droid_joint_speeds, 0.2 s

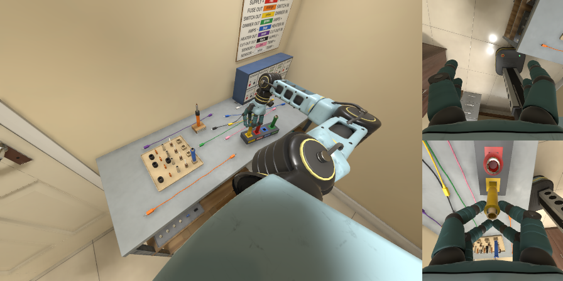R joints 115 117 -115 91 -89 87 3, 276 -598 125, 10 17 -98, -90 44 -1, 15, tips 19 -16 131, 19 15 130, -19 7 128, -19 -7 128. L joints 134 67 -114 118 -67 98 -41, 391 268 328, 0 0 -100, 0 -100 0, 112, tips 19 66 131, 19 -66 131, -19 -66 131, -19 66 131. Torso joints 723. Base. Head -52 50. Camera 100 -62 619, 40 -51 -76, -78 -62 0

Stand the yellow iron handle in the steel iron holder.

[-0.02, 0.00, -0.09, -0.01, 0.01, -0.10, -0.02, 1.00, 0.000, 0.000, 0.000, 0.000, 0.000, 0.000, 0.000, 0.000, 0.000, 0.000, 0.000, 0.000, 0.00, 0.00, 0.00, 0.00, 0.00, 0.00, 0.00, 0.00, 0.000, 0.000, 0.000, 0.000, 0.000, 0.000, 0.000, 0.000, 0.000, 0.000, 0.000, 0.000, 0.000, 0.000, 0.000, 0.00, 0.00, 0.00]
